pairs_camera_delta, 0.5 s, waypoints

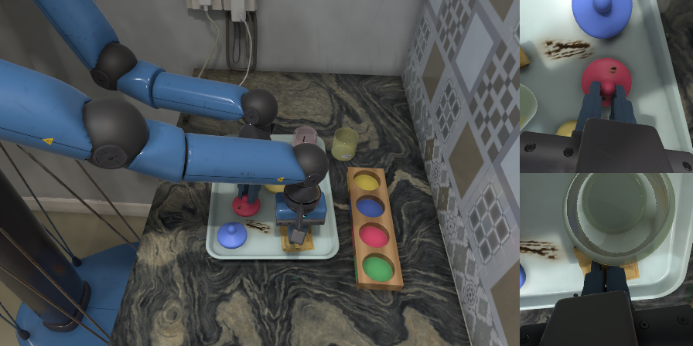R 77 134 859, -2 66 75, 100 -2 4, 8. L -26 49 912, -11 78 62, -84 -41 36, 16. Base. Camera 752, -1 -66 -75

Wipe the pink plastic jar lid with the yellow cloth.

R: position x=-10 y=-40 z=-45 rotation rx=+0.1 ry=-0.2 rz=+0.2 grip=+1 | L: position x=-14 y=-34 z=+19 rotation rx=+0.2 ry=-20.1 rz=-22.8 grip=-16 | base forward=+0 left=+0 turn_left=+0.0
